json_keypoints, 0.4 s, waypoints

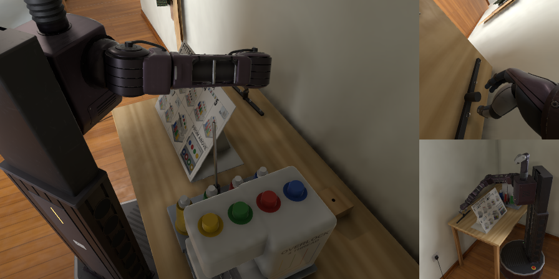R 606 -240 63, 17 -30 -94, 86 51 0, 38, tips 12 14 104, 20 64 105, 5 65 105, -8 34 55, -18 33 50. Base. Camera -330 -570 769, 61 33 -72, 45 -89 -2
{"arm": {"points": [585.4, -204.1, 175.7, 580.9, -254.2, 63.0, 630.8, -224.9, 62.8], "thumb": [12.4, 14.0, 104.3], "index": [20.0, 64.4, 105.5], "middle": [5.0, 64.6, 105.4], "ring": [-8.0, 34.0, 55.1], "little": [-17.7, 32.9, 50.1]}, "base": [0.0, 0.0, 0.000]}

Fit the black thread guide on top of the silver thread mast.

{"arm": {"points": [587.8, -203.2, 144.9, 583.5, -253.1, 32.1, 633.1, -223.8, 32.0], "thumb": [12.5, 13.8, 104.3], "index": [19.9, 64.1, 105.5], "ring": [-8.0, 34.0, 55.2], "little": [-17.3, 32.9, 49.6]}}
